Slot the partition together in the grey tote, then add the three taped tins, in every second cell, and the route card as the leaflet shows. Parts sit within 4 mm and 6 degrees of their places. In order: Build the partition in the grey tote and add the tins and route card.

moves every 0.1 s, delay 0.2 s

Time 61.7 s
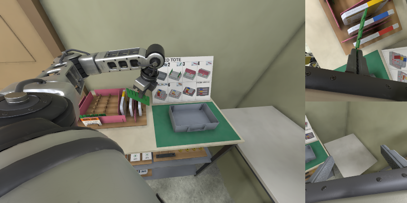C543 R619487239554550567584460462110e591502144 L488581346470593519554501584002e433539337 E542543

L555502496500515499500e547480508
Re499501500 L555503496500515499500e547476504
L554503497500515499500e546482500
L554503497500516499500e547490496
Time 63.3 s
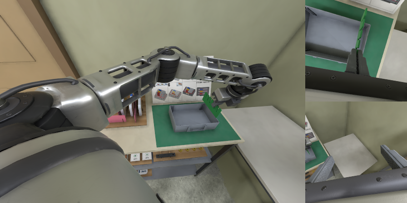C543 R619486239554550567584460462110e591502144 L578591341496594535599500512002e509532324 E542543

hold
L499505500
L498510500499500501500
L498512501
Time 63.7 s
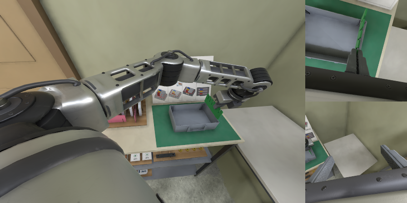C543 R619486239554550567584460462110e591502144 L580593340497594535600499510002e510534323 E542543

L500511500
L500510500
L500510500
L500511500
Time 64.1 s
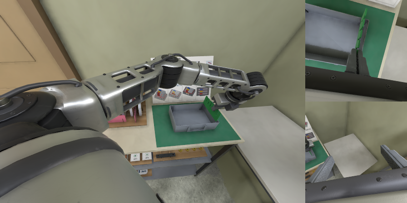C543 R619486239554550568584460462110e591502144 L580598341496594534600500510002e511536323 E542543

L500512500
L500516500
L500520499
L500521499
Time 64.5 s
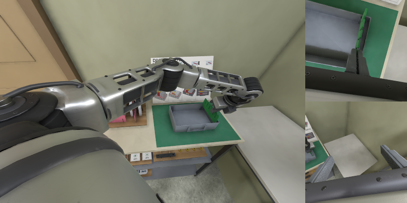C543 R619486239554550568584460462110e591502144 L580603341496594534600500510002e511539322 E542543

L500519500
L500514500
L500510500
L500505500
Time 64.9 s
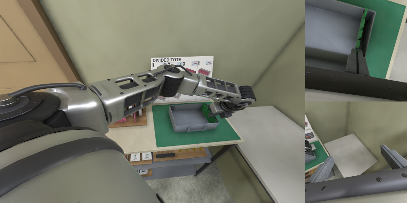C543 R619486239554550568584460462110e591502144 L580611340496594534600500510002e512543320 E542543

hold
hold
L500501500500500500511
hold
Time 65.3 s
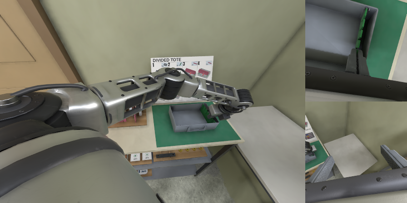C543 R619486239554550568584460462110e591502144 L580614341496594535600500510002e512544320 E542543

hold
hold
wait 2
L500489500
L500478500
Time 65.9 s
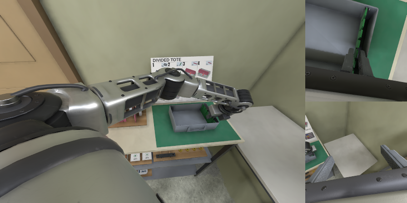C543 R619486239554550568584460462110e591502144 L580614340496594535600500510013e512545320 E542543

L499473500
L496476500
L490482501500497500500
L480488501500494500496
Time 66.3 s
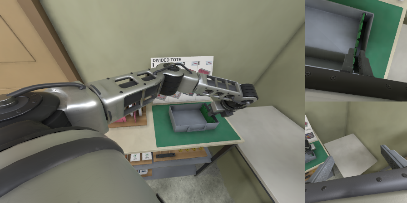C543 R619486239554550568584460462110e591502144 L580607340497594535600500510013e511541322 E542543

L466491501500491500500
L454491501499488500500
L446492501499485500500
L443493501500484501500
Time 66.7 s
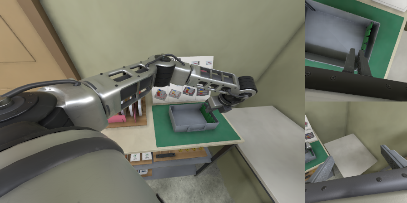C543 R619486239554550568584460462110e591502144 L571600341494594535598500517008e503537328 E542543

L442495501500484501500
L443495500500484501500e455493516
L442496500499484501500
L442496500499484501500
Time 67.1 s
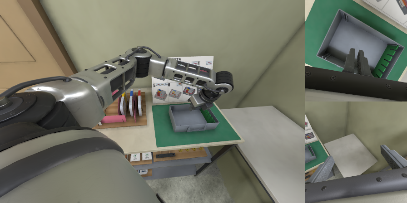C543 R619486239554550568584460462110e591502144 L547597341487594533592500539008e485535338 E542543

L442496501500484501500
L442497501500484501500
L442498500499484501500
L442498500499484501500
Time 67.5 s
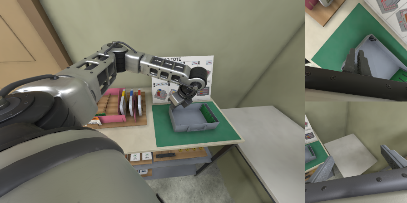C543 R619486239554550568584460462110e591502144 L523594341480594529581500559008e465532342 E542543

L442498500500484501500
L442499500500484501500
L443499500500484501500
L443499500500484501500e447496477
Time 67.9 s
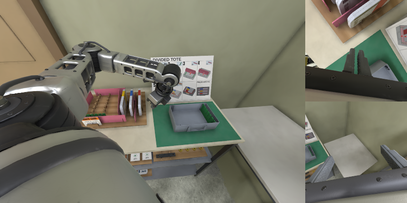C543 R619486239554550568584460462110e591502144 L498593341473594523565500576008e442532340 E542543

L443500500500484500500e449495472
L444500500500484500500
L444501500499484501500
L443501499499485501500
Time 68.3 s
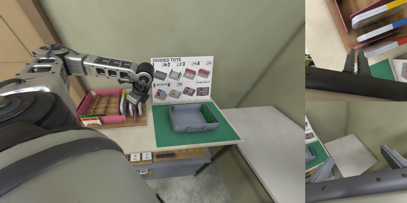C543 R619486239554550568584460462110e591502144 L473594341469594516545500589008e419532330 E542543

L443502499500485501500
L444503500500484501500
L444504500500484501500e473498458
L445506500500485500500e477500460
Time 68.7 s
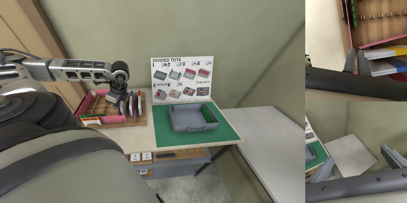C543 R619486239554550568584460462110e591502144 L449594341465594508523501597008e401531313 E542543

L448509500501486500500e483499464
L454511500500487501500e488497472
L468513499500491501500
L482512500500495500500
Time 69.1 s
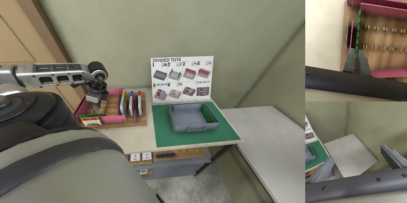C543 R619486239554550568584460462110e591502144 L425597341465594500500500600008e391530295 E542543

L493507500
hold
L500500500
hold
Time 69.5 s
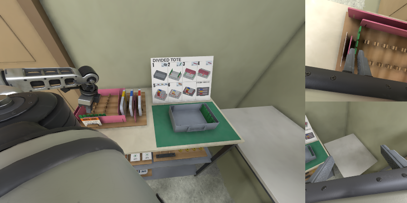C543 R619486239554550568584460462110e591502144 L416602340465593496491501600008e389529291 E542543

L500502501
L500508501
L500515501
L500519500
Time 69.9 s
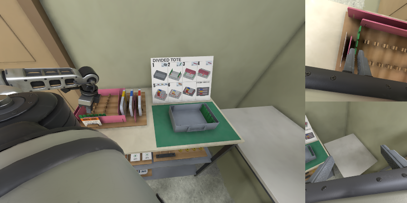C543 R619486239554550568584460462110e591502144 L416602341465593496491501600008e389529291 E542543

L501519500500499500500
L501517500
L500514500
L500508500
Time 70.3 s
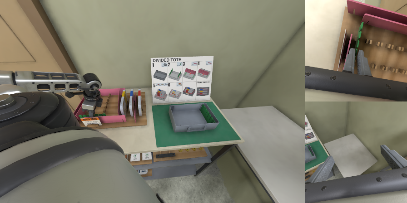C543 R619486239554550568584460462110e591502144 L416610341464593496490501600008e390529294 E542543

L500503500
hold
L500500500500500500492
hold
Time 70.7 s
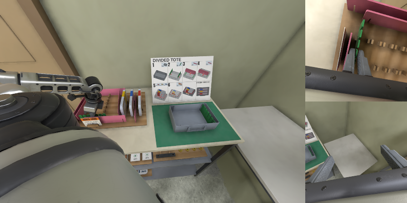C543 R619486239554550568584460462110e591502144 L416613341464593496490501600008e391529296 E542543

hold
hold
L500491500e497502494
L500480500e497502490
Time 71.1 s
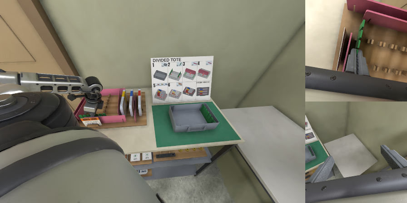C543 R619486239554550568584460462110e591502144 L416613341464593496490501600002e391529296 E542543

L500470500e494501487
L500463500
L504463500500502500500
L509466500500504501500
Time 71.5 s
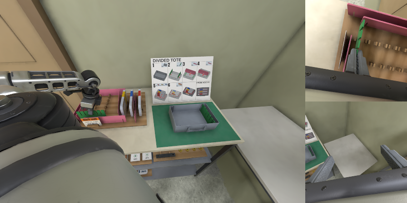C543 R619487239554550567584460462110e591503144 L416604341465593496490500600002e390531292 E542543

L518471500500507501500
L528476501500511500500
L538481501500515500500
L545485501500517500500e512504530
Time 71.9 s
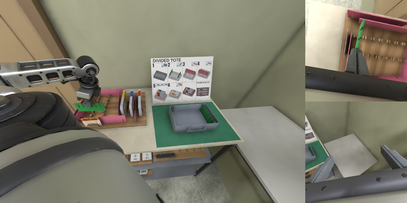C543 R619487239554550567584460462110e591503144 L421590341464593499498500600002e389530291 E542543

L548489501499518500500e516505535
L549492501499519500500
L549495501500519500500
L549497501500519499500
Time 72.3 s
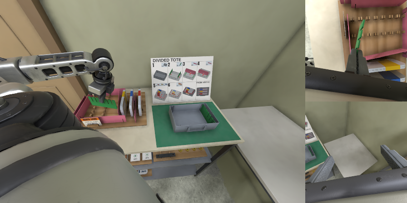C543 R619486239554550567584460462110e591502144 L441583341465593508524501597002e394531303 E542543

L549498501500519499500
L549500500500519500500
L549501500500519500500
L550502500500519499500
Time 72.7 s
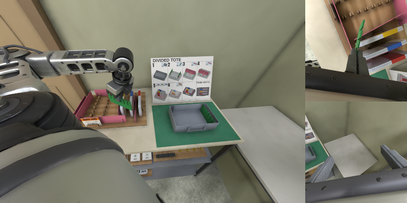C543 R619486239554550567584460462110e591502144 L462582342469593518551500586002e406531319 E542543

L550503500500519499500
L549504501500519499500
L549505501500519500500e542499521
L549506500500519500500
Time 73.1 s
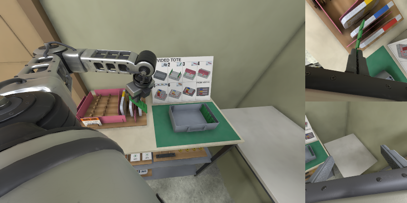C543 R619486239554550567584460462110e591502144 L483583342475593526573500568002e423531332 E542543

L550507500500519499500
L550509499500519499500
L550510500500519499500
L549512500500519500500
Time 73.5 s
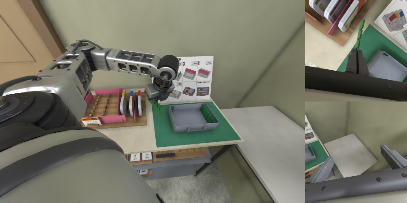C543 R619486239554550567584460462110e591502144 L505586342483593532589501545002e441531340 E542543

L548514500500518500500
L544517499500517499500
L531517499500512499500
L518515500500507499500
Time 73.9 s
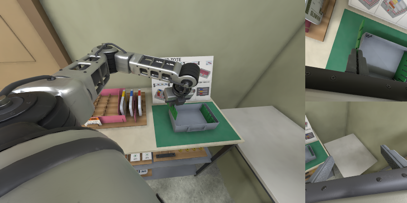C543 R619486239554550567584460462110e591502144 L526591342492593535598501519002e459534342 E542543

L507509500
L502504500500501500500
hold
hold
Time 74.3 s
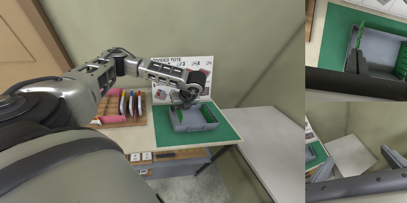C543 R619486239554550567584460462110e591502144 L533597341496594535600500510002e466537342 E542543

L499504500
L499509500
L499511500500501499500
L500510500e499500500
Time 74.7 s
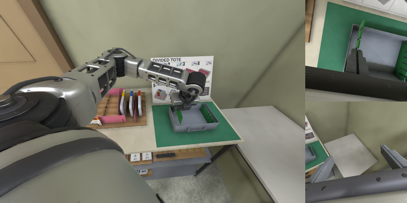C543 R619486239554550568584460462110e591502144 L533598341496593535600501509002e466537342 E542543

L500510500500500500500e501500500
L500512500
L500517500
L500519500
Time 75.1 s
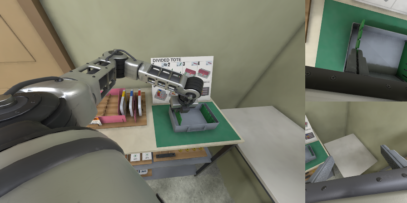C543 R619486239554550568584460462110e591502144 L533603341497594535600500509002e466538342 E542543

L500519500
L500517500
L500513499
L500509500
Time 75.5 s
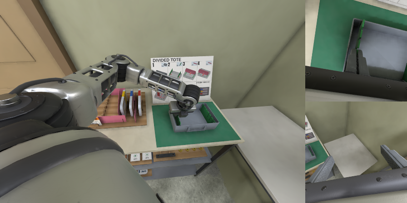C543 R619486239554550568584460462110e591502144 L533610342497593535600500509002e467542341 E542543

hold
hold
hold
L500500500500500500511
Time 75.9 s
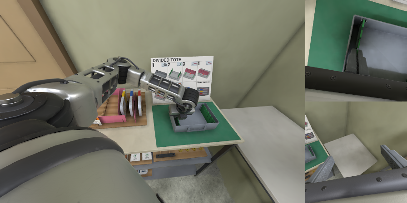C543 R619486239554550568584460462110e591502144 L533614342497593535600500509002e467544341 E542543

hold
hold
hold
hold
hold
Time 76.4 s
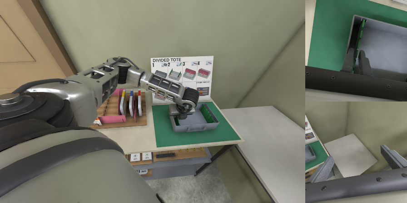C543 R619486239554550568584460462110e591502144 L533614342497593535600500509013e467544341 E542543

L500490500
L500479500
L499472500
L498471501
L491475505
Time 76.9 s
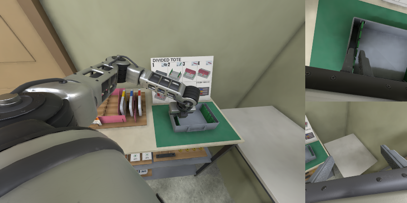C543 R619486239554550568584460462110e591502144 L533609341497593535600500509013e467542341 E542543

L482480509500499500507
L470481514
L460480519500498500500
L455481522e450486495
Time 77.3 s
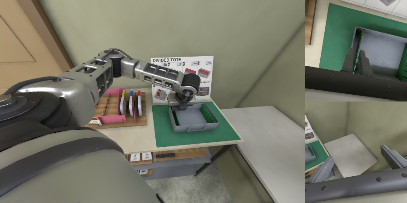C543 R619486239554550568584460462110e591502144 L529599343497593536600500509020e461537342 E542543

L453485523500498501500
L452487523500498501500
L451488523500498500500
L451490523500498500500
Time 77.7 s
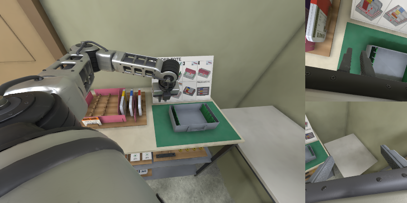C543 R619486239554550568584460462110e591502144 L510590352496593536599500512020e441532340 E542543

L451492524500498500500
L451493524500498500500
L450495524500497501500
L450498524
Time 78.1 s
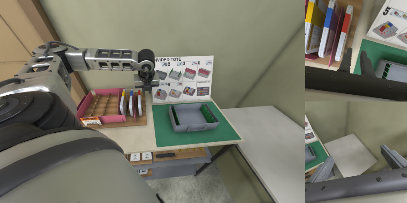C543 R619486239554550568584460462110e591502144 L489586362495593535599499514020e420531331 E542543

L450500524500498500500
L450503524500498500500
L451507523500498500500
L455512522501498500500
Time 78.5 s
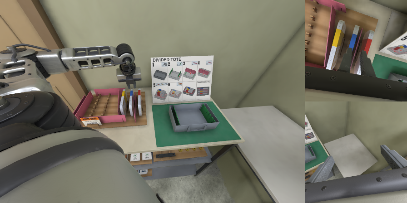C543 R619486239554550568584460462110e591502144 L467584373494594535598500518020e407531320 E542543

L460518519
L470524514500499501500
L480526509
L491525505500499500500
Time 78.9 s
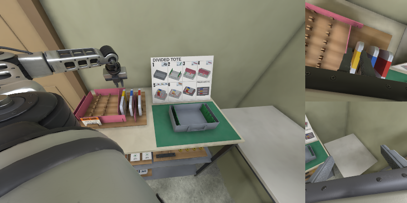C543 R619486239554550568584460462110e591502144 L448590382493593535598500520020e400530312 E542543

L497521502
L500512500
hold
hold
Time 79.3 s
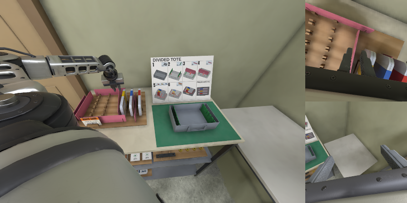C543 R619486239554550568584460462110e591502144 L442600385493594534598500521020e401530313 E542543

L500500500
L500498501500500500493
L499490503
L499482506
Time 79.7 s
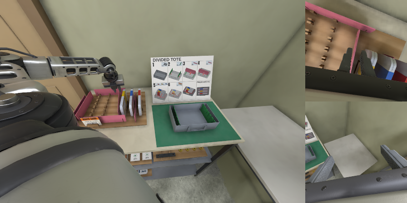C543 R619486239554550568584460462110e591502144 L442601385492594535598500521020e401530313 E542543

L497481512
L496484520
L494492530
L492500536
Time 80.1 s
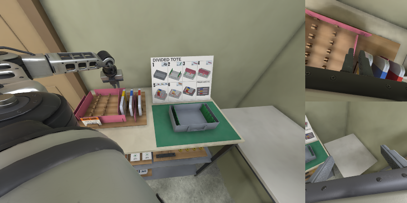C543 R619486239554550568584460462110e591502144 L441594389493594535598500521013e401530313 E542543

L492509538
L492516535e520502521
L494519525e516501516
L497516513e511502510
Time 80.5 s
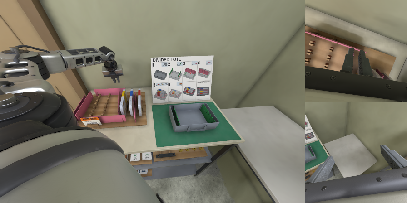C543 R619486239554550568584460462110e591502144 L438596404493594534598500521013e408531321 E542543

L499510505e504501504
hold
L500500500501500500500
hold
